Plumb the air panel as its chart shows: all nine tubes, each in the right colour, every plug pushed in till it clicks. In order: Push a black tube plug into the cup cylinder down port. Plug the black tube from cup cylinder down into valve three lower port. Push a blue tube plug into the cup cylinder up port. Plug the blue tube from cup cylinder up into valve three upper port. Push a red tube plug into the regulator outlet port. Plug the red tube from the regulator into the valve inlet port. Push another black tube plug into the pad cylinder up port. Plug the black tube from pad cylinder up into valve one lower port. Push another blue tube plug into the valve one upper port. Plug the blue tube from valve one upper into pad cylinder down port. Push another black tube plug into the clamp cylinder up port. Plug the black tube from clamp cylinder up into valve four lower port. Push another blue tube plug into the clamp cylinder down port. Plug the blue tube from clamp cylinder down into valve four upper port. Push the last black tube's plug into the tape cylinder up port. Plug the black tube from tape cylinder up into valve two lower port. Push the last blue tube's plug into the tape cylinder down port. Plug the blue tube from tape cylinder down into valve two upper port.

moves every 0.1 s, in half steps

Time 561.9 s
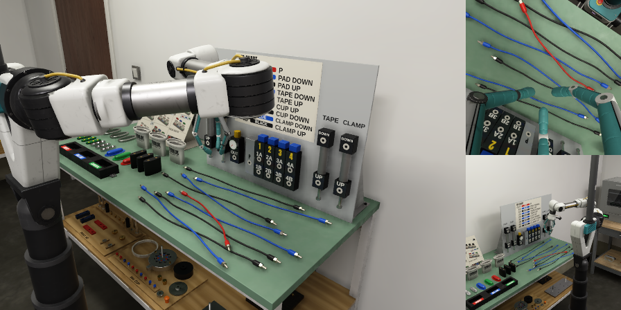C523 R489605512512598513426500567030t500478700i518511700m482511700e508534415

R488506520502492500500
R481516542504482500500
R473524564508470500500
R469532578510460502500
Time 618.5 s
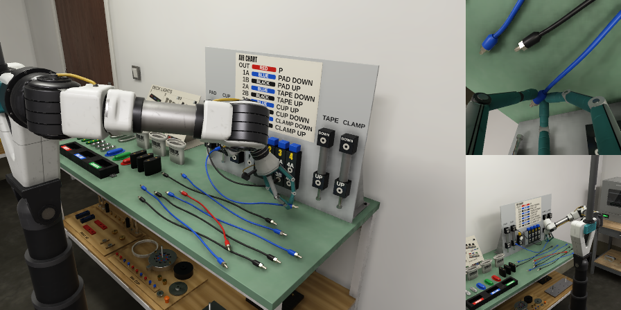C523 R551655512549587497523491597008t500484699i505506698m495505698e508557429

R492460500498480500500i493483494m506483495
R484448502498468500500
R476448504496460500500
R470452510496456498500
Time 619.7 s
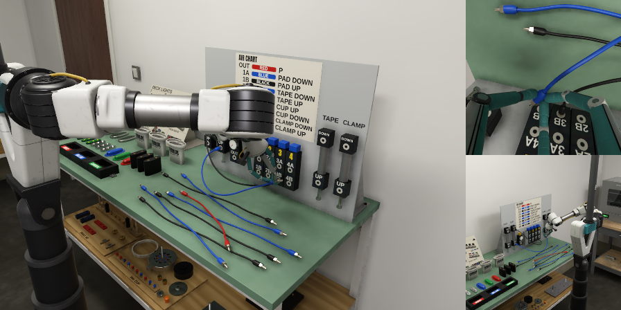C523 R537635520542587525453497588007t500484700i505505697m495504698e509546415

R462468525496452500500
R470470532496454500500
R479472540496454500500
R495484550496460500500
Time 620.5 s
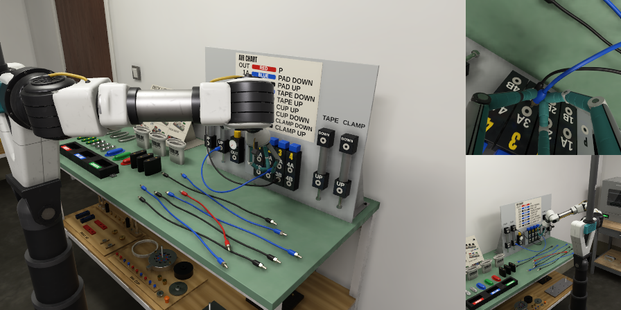C523 R535632535529589536423500563007t500484700i505505697m495504698e509543420

R506500512
Rt500522492i495484495
hold
hold
R500498506498498500500
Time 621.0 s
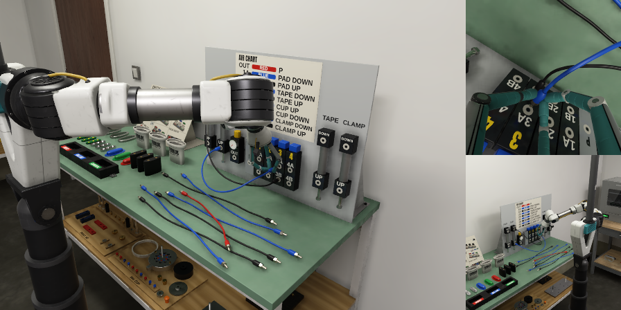C523 R536632536530589536423500563008t500483699i505505697m495504698e509542421

R504496510498496502500
R508496514498496502500
R510496514
R508496512
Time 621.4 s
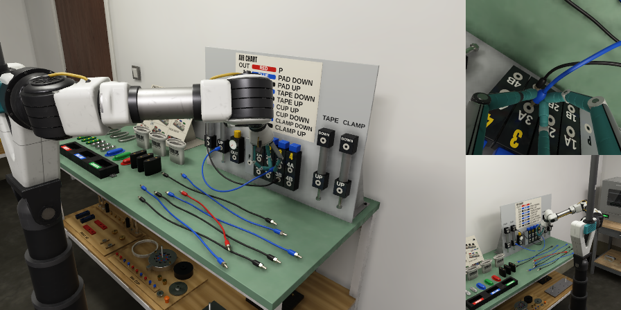C523 R537632538528589536421500562008t500483699i505505697m495504698e509542424

R508496510
R506496512
R508498512
R508498514
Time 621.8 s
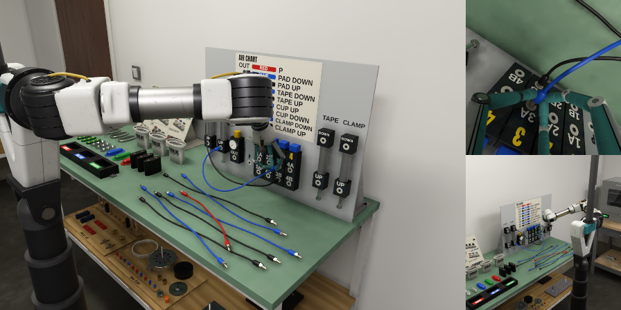C523 R539632539528589535421500562007t500483699i505505697m495504698e508542426

R510496512
Rt500525491i491482493m507482494
R504496508t500528489i488480491m510480492
Rt500530488i485479489m512478490
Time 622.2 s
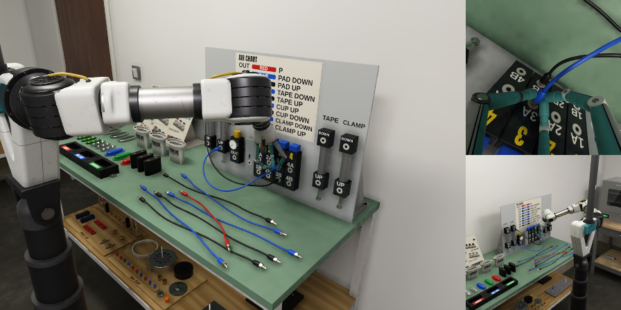C523 R540632540528589535421500562007t500483699i506505697m496504698e508542427

Ri486479490m511478491
hold
Rm510477491
R500496504t500515495i493490496m506491496
R498496500t500501500i499500500m501500500
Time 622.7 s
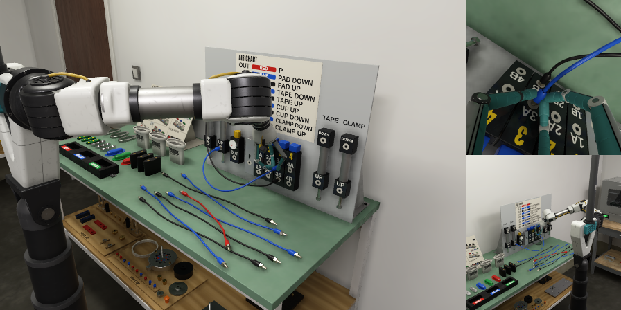C523 R540632540528589535422500562007t500483699i505505697m496504698e508542427

R496496498t500499500i501500500m499501500
Rt500498500i501500500m498501500
R494496498t500498500i502500500m498501500
Rt500498500i502500500m497501500
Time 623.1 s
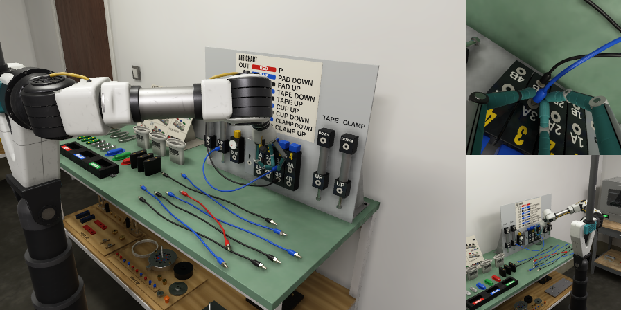C523 R540632540528589535421500562012t500480700i507507698m494505698e508542427

R492496496494502504500t500495500i510504501m490505501
R488498490486506512500i510504501m489505501
R484498488478510518500t500499500i508503501
R480500486472512522500t500502500
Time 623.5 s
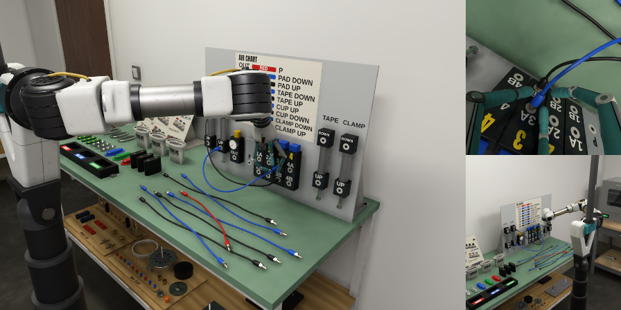C523 R539633539524592529423500564030t500476700i517511699m483510699e508541429

R482500488476510520500t500505500i497498501m503497501
R486498490t500505500m504497500
R492498492492502506500t500505500i496497500m504497500
R498496494t500505500i495497500m505497500e498492504
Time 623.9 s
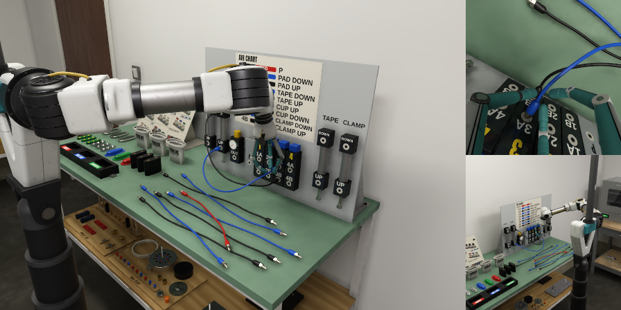C523 R536633536517597519426500567021t500482700i514509700m486508700e507539435

Rt500505500i495497500e498494506
R502496500t500505500i496497500m505497500
Rt500505500i495497500m505497500
R500498500t500506500i495497500m505497500
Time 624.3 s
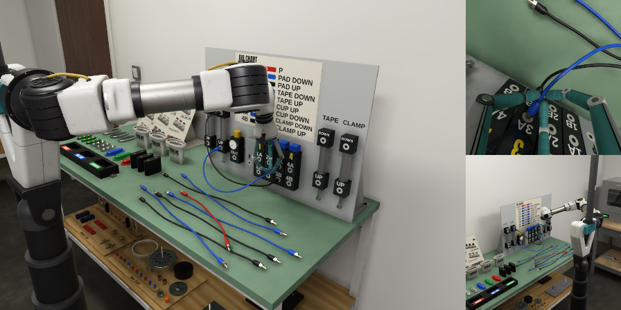C523 R537633536516597518426500567008t500488700i509505700m493505700e507538435

Rt500506500i495497500m505496500
R498498502t500507499i494496499m505496499
R500496504t500503499i493495499m506495499
R500494504m506494499
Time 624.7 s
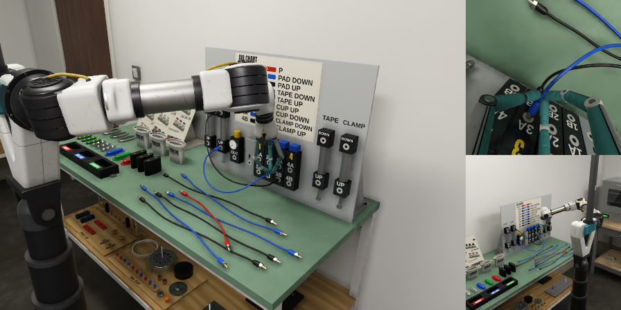C523 R537633536516597518426500567005t500489701i507505701m496505701e507538436

R502492508i497497498m506494498
R504492510t500519493i479487489m519487490
R508494514t500534485i462477477m535478477
R510494516t500545476i450470463m548470463
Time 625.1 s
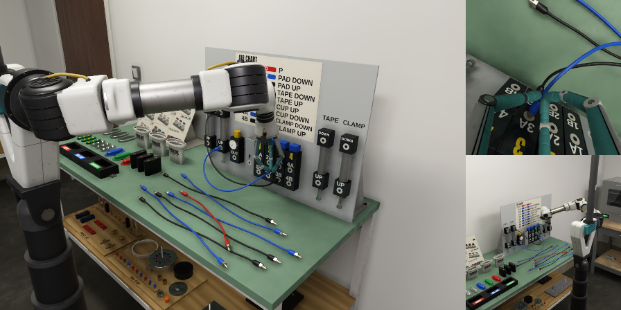C523 R538633536516597517426500567000t500490700i505504700m499503700e507538437

R510494518i451470464m547471464
R512492518m546471465
R512492518t500542478
R512494516
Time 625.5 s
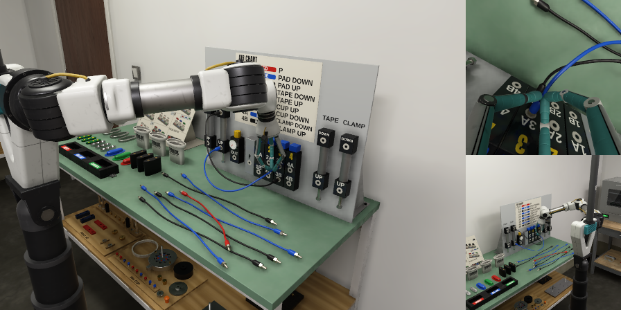C523 R539632537516597517426500567000t500491699i505504700m499503699e506539439

R512494518
R514494522
R512496520
R506496512
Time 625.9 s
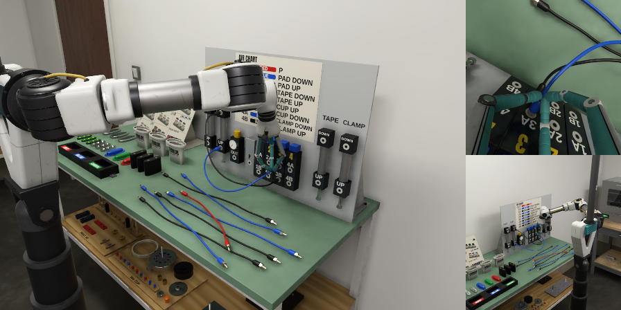C523 R539632538515597516426500567000t500491699i505504700m499503699e506539440

R502496506
R500496504
R498496502
hold
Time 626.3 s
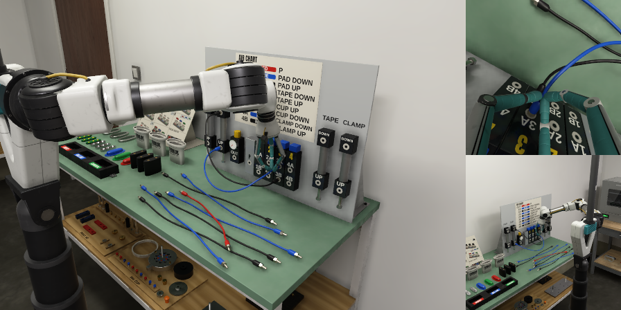C523 R538632537516597517426500567000t500491699i505504700m499503699e507539438

hold
hold
Ri451471465m545471466
Rt500531485i463477476m533478477
Rt500510495i488492492m508493493
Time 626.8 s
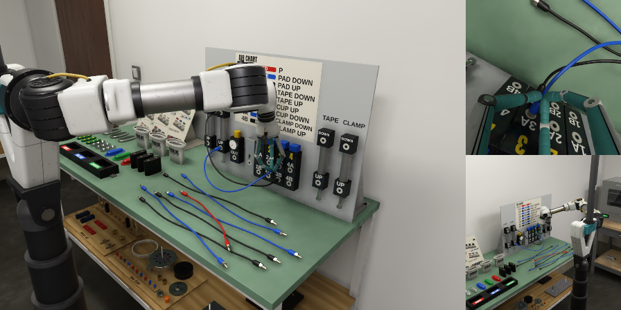C523 R538632537516597517426500567000t500490699i505504700m499503699e507539438

Rt500495500i507503499m489504500
Rt500493501i510504500m487505501
Rt500493501i511504501m485505502
Ri506502500m488503501
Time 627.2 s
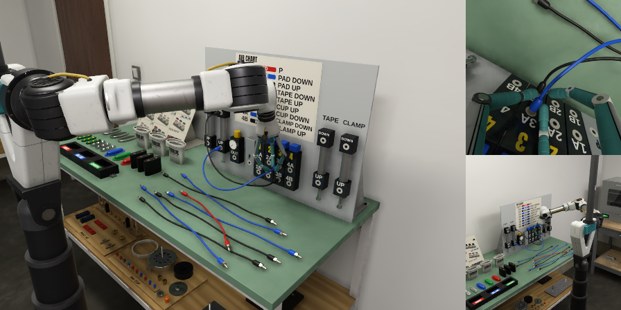C523 R539632538516597518426500567022t500483700i515508700m485509700e507539438

Rt500499500i501501500m495501500
R494494498t500498500i501501500m495502500
R488478490t500496500i503502501m494503501
R474458478500498500500i503502500
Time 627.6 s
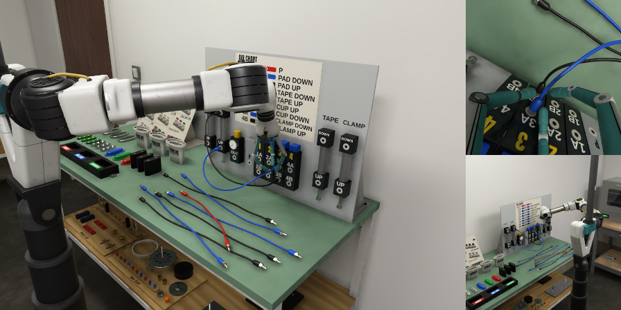C523 R538631537517597518426500567030t500479700i518510700m480511700e507538437

R449448457502490500500e505470434
R425450441504480502500m501500500
R405464449506468502500m503499500
R396478469508458504500
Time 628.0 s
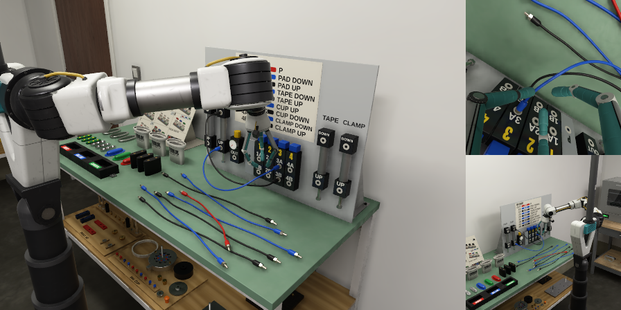C523 R526624529514596523418498558031t500478700i519511699m480511700e508534425

R390490496508452504500
R390494510508450504500
R388496518508450504500e500502490
R390498518508450504500
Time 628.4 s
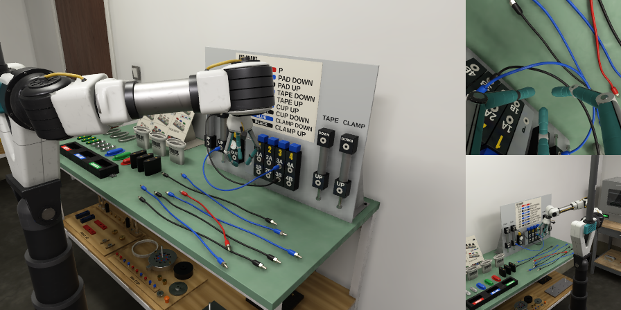C523 R508623531505595530405495532030t500478700i519511699m481511700e508535420

R390498520508450506500
R392498520508450506500
R392498520510450504500
R392498520510450504500
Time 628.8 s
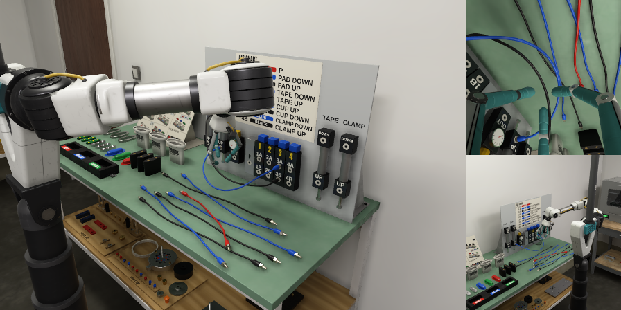C523 R490623534493594534400491504030t500478700i519511699m481511700e508536421

R390498520510450504500e500504518
R390498522508450504500
R392498524510450504500
R392502522510450504500
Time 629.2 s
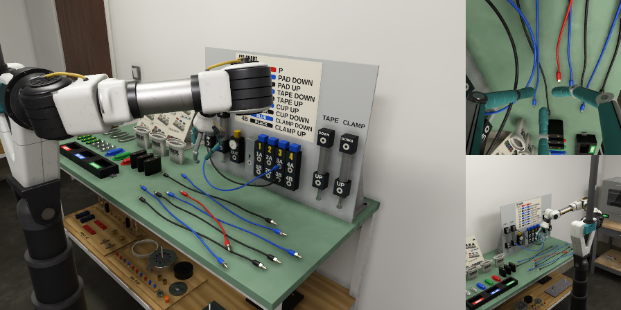C523 R471623538481592535404490475030t500478700i519511699m481511700e508536425

R396512523510450504500
R404530523508450504500e499522544
R424556525508450504500e497532550
R450582525510452504500
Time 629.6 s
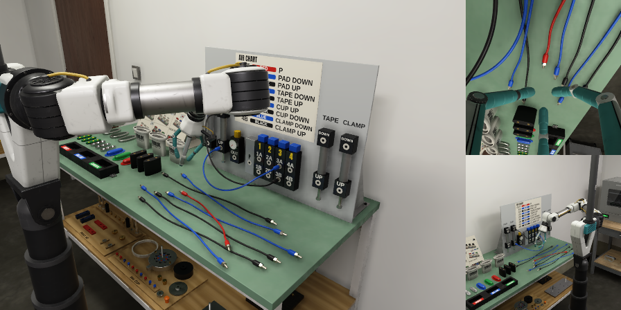C523 R456628542470589533415490448030t500478700i519511699m481511700e507539434

R478604520510454504500
R498616518508458504500
R508608514506470502500e492566532
R508592512e492550526
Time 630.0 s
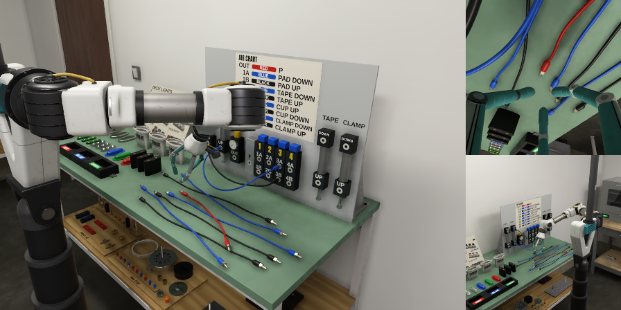C523 R455647545460587529429491430030t500478700i519511699m481511700e507551440

R504558506
hold
hold
hold
hold
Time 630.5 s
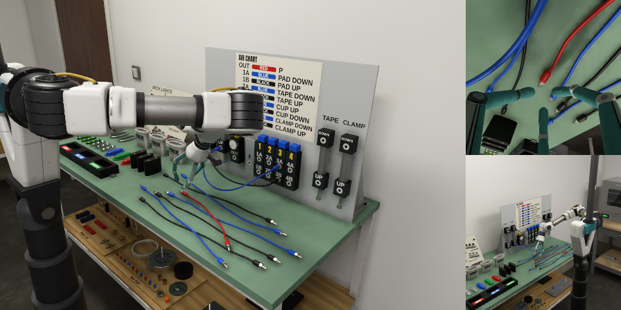C523 R455652545460587529430492429030t500478700i519511699m481511700e506554442

R498526500500498500500
R498552498500496500500
R498564498
R498552498t500504499i498499500m503498499
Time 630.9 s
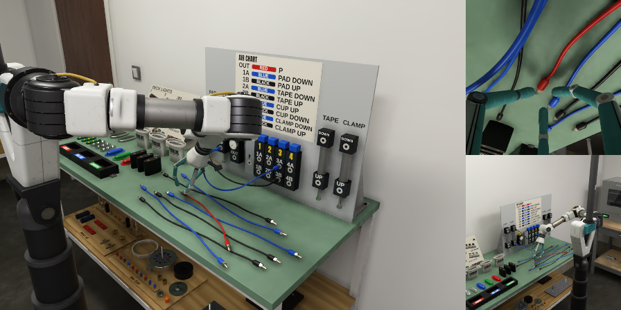C523 R456659545460587528431491428030t500478700i519511699m481511700e505558443

R498534498t500506499i496498500m505497499
R496522498t500505500i496498500m505497500
R498516500t500504500i496498500m504498500
R498512500t500499500i496498500m504498500
